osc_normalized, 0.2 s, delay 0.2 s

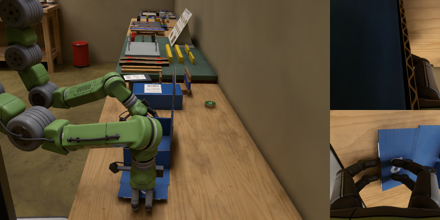R 524 -284 6, 2 21 -98, 9 97 21, 28, tips 19 -22 131, 18 22 130, -18 22 130, -18 -22 130. L 580 93 28, 67 -4 -74, 6 100 0, 5, tips 18 12 129, 18 -9 127, -18 -10 128, -18 12 129. Base. Camera 516 -962 603, 8 90 -42, 100 -7 4

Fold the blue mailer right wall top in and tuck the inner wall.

[0.006, 0.066, 0.024, 0.000, 0.000, 0.000, 0.56, 0.000, 0.000, 0.000, 0.000, 0.000, 0.000, 0.000, 0.000, 0.000, 0.000, 0.000, 0.000, 0.000, 0.000, 0.000, 0.000, 0.000, 0.000, 1.00, 0.000, 0.000, 0.000, 0.000, 0.000, 0.000, 0.000, 0.000, 0.000, 0.000, 0.000, 0.000, 0.000, 0.000, 0.000]
